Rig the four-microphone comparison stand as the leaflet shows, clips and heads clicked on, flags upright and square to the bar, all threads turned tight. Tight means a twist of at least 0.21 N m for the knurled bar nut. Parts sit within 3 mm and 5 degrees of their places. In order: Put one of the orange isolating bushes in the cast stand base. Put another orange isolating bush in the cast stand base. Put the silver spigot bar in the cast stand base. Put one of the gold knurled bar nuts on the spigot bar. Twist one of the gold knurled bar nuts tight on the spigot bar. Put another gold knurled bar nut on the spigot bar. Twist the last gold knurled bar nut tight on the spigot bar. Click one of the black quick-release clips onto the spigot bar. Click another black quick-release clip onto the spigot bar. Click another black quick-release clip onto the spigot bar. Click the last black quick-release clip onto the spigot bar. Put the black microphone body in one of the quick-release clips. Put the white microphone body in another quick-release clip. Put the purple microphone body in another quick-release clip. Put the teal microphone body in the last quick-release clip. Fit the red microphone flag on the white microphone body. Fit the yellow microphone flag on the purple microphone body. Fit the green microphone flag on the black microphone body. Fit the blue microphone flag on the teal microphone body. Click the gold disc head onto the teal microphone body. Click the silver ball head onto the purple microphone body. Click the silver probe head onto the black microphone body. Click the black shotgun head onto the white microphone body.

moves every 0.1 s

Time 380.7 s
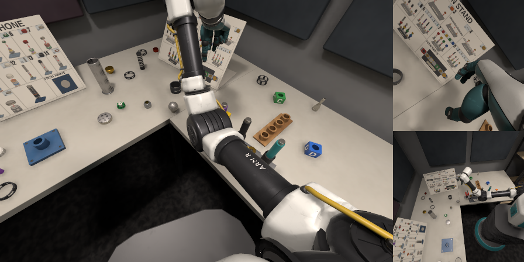C555 R512575387500600500536500593061t515509624i524585625m507585625r490540566l478539560e509584311 E482548

hold
hold
hold
hold
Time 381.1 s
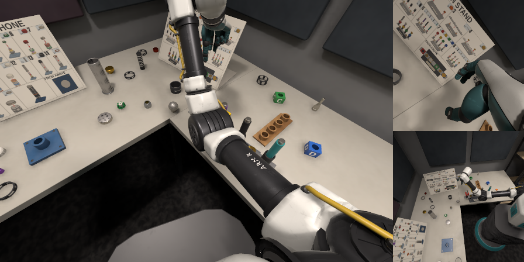C555 R513576388500600500536501593061t515509624i524585625m507585625r490540566l478539560e510584311 E482548

hold
R503489503504505502500
R508481508507509504500
R513474512510513505500
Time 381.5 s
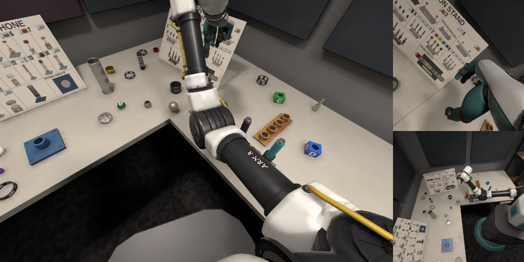C555 R515571390497600505543497590061t515509624i524585625m507585625r490540566l478539560e511583312 E482548

R513472511511513506500
R514469511512514506500
R515467510511513506500
R518466510511513505500
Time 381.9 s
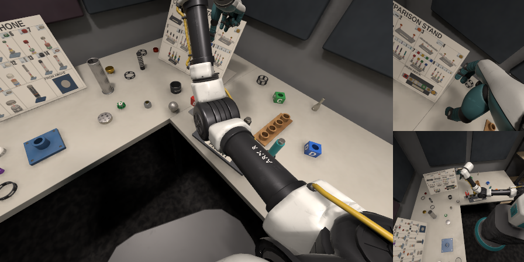C555 R520560395491597521559488580061t515509624i524585625m507585625r490540566l478539560e513578315 E482548

R520466510511513505500
R524466510510513505500
R526467509509512505500
R531472509506510505500
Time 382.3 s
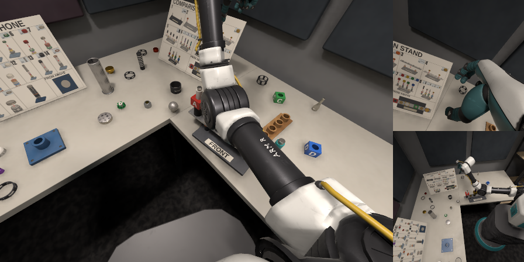C555 R530548400489593534572483567061t515509624i524585625m507585625r490540566l478539560e517572319 E482548

R534480509503508506500
R538490510499505506500
R539500510496502506500
R540510508493498505500
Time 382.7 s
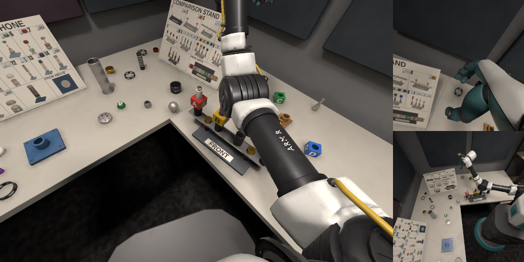C555 R544546405484593533577491563061t515509624i524585625m507585625r490540566l478539560e528566323 E482548

R538515506492495505500
R536519504491493503500
R536521502491491502500
R536521500492489501500
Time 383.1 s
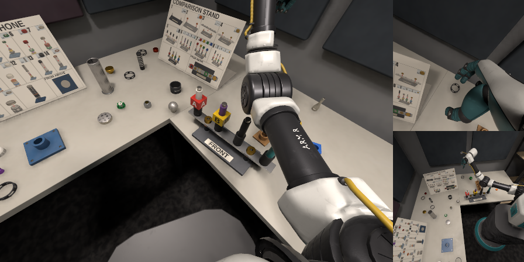C555 R558554406477595519570502571061t515509624i524585625m507585625r490540566l478539560e541565324 E482548

R537520499493488501500
R537518497495487501500
R537517496496487500500
R538516494497487499500
